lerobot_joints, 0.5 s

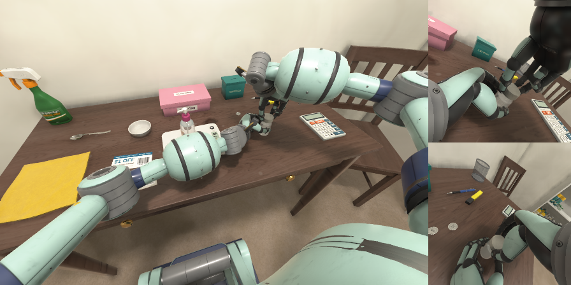R joints 86 53 -86 106 58 -115 126, 534 -350 82, 0 0 -100, 18 -98 0, 32, tips 15 22 124, 23 69 125, 6 70 125, -10 43 56. L joints 60 -10 -85 71 4 -34 134, 533 -346 37, 0 -91 -42, -100 0 0, 33, tips 16 -21 124, 24 -69 126, 7 -70 125, -10 -43 56. Torso joints 263. Camera 123 -22 449, 66 -20 -72, -28 -96 0
{"right_j1.pos": 85.8, "right_j2.pos": 52.5, "right_j3.pos": -86.3, "right_j4.pos": 105.7, "right_j5.pos": 58.0, "right_j6.pos": -114.6, "right_j7.pos": 126.1, "right_grip.pos": 34, "right_thumb_x.pos": 14.8, "right_thumb_y.pos": 22.2, "right_thumb_z.pos": 124.0, "right_index_x.pos": 23.4, "right_index_y.pos": 68.8, "right_index_z.pos": 124.7, "right_middle_x.pos": 5.9, "right_middle_y.pos": 70.2, "right_middle_z.pos": 124.9, "right_ring_x.pos": -10.4, "right_ring_y.pos": 42.5, "right_ring_z.pos": 55.6, "left_j1.pos": 60.0, "left_j2.pos": -9.7, "left_j3.pos": -84.6, "left_j4.pos": 70.7, "left_j5.pos": 3.9, "left_j6.pos": -34.2, "left_j7.pos": 134.0, "left_grip.pos": 34, "left_thumb_x.pos": 16.3, "left_thumb_y.pos": -21.3, "left_thumb_z.pos": 124.4, "left_index_x.pos": 24.4, "left_index_y.pos": -68.8, "left_index_z.pos": 125.5, "left_middle_x.pos": 6.8, "left_middle_y.pos": -70.0, "left_middle_z.pos": 125.1, "left_ring_x.pos": -10.1, "left_ring_y.pos": -43.3, "left_ring_z.pos": 56.1, "t1.pos": 263.2}

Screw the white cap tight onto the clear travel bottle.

{"right_j1.pos": 94.9, "right_j2.pos": 47.4, "right_j3.pos": -98.2, "right_j4.pos": 96.6, "right_j5.pos": 71.7, "right_j6.pos": -115.9, "right_j7.pos": 144.2, "right_grip.pos": 18, "right_thumb_x.pos": 17.9, "right_thumb_y.pos": 54.5, "right_thumb_z.pos": 112.9, "right_index_x.pos": 21.7, "right_index_y.pos": 54.9, "right_index_z.pos": 120.8, "right_middle_x.pos": 5.2, "right_middle_y.pos": 53.1, "right_middle_z.pos": 119.1, "right_ring_x.pos": -10.4, "right_ring_y.pos": 42.6, "right_ring_z.pos": 55.5, "left_j1.pos": 60.2, "left_j2.pos": -9.5, "left_j3.pos": -84.5, "left_j4.pos": 70.7, "left_j5.pos": 4.6, "left_j6.pos": -34.5, "left_j7.pos": 133.7, "left_grip.pos": 19, "left_thumb_x.pos": 17.7, "left_thumb_y.pos": -55.6, "left_thumb_z.pos": 112.4, "left_index_x.pos": 21.3, "left_index_y.pos": -49.1, "left_index_z.pos": 118.8, "left_middle_x.pos": 5.1, "left_middle_y.pos": -53.1, "left_middle_z.pos": 119.1, "left_ring_x.pos": -10.1, "left_ring_y.pos": -43.4, "left_ring_z.pos": 56.1, "t1.pos": 258.8}
